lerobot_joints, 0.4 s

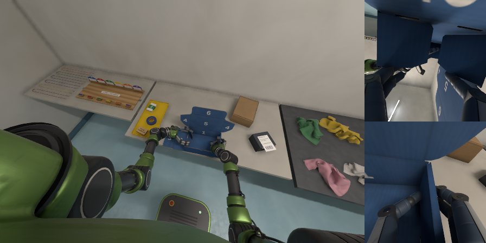R joints -9 -6 88 39 -41 50, 585 -129 837, 81 -13 -57, 4 -96 28, 6, tips 0 -13 142, 12 13 146, -12 7 145. L joints 12 9 59 91 -62 160, 537 83 887, -3 -99 -13, 100 -2 -9, 82, tips 0 48 146, 12 -52 147, -12 -49 147. Torso joints 703. Base. Head 15 55. Camera 98 18 1698, 56 15 -82, 26 -97 0
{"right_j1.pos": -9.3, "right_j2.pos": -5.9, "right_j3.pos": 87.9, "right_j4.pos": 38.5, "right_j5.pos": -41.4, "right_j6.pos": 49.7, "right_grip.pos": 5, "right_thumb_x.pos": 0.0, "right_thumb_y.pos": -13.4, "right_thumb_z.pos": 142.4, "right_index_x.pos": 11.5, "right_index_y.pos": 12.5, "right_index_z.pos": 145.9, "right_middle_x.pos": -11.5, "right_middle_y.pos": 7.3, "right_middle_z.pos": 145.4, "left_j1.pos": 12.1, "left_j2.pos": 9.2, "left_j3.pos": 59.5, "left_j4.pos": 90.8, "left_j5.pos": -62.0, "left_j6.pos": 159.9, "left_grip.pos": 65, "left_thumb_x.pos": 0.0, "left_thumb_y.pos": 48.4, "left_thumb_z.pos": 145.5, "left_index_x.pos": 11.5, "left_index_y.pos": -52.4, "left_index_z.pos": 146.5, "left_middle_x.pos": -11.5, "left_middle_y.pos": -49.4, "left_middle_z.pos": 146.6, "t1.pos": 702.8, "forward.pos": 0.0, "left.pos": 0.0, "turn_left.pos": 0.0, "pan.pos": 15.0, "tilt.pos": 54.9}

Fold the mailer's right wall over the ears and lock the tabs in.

{"right_j1.pos": -9.1, "right_j2.pos": -5.7, "right_j3.pos": 86.9, "right_j4.pos": 40.1, "right_j5.pos": -40.8, "right_j6.pos": 47.5, "right_grip.pos": 5, "right_thumb_x.pos": 0.0, "right_thumb_y.pos": -14.6, "right_thumb_z.pos": 142.6, "right_index_x.pos": 11.5, "right_index_y.pos": 13.8, "right_index_z.pos": 146.1, "right_middle_x.pos": -11.5, "right_middle_y.pos": 8.3, "right_middle_z.pos": 146.0, "left_j1.pos": 12.1, "left_j2.pos": 9.6, "left_j3.pos": 58.0, "left_j4.pos": 91.5, "left_j5.pos": -61.9, "left_j6.pos": 158.5, "left_grip.pos": 66, "left_thumb_x.pos": 0.0, "left_thumb_y.pos": 50.8, "left_thumb_z.pos": 145.3, "left_index_x.pos": 11.5, "left_index_y.pos": -50.2, "left_index_z.pos": 146.9, "left_middle_x.pos": -11.5, "left_middle_y.pos": -49.8, "left_middle_z.pos": 146.6, "t1.pos": 702.0, "forward.pos": 0.0, "left.pos": 0.0, "turn_left.pos": 0.0, "pan.pos": 15.1, "tilt.pos": 55.0}
